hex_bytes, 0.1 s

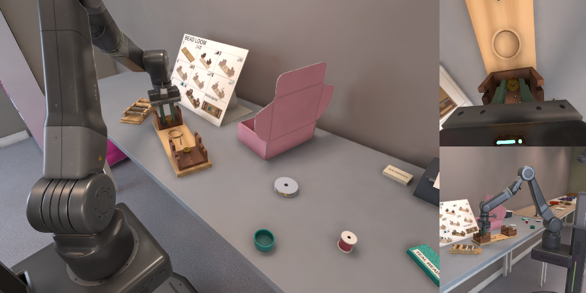R -219 468 828, 0 100 0, -93 0 -36, 26. Base. Camera 514, -2 59 80, 100 3 0

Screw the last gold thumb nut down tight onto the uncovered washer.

800800800800800800A19800800800
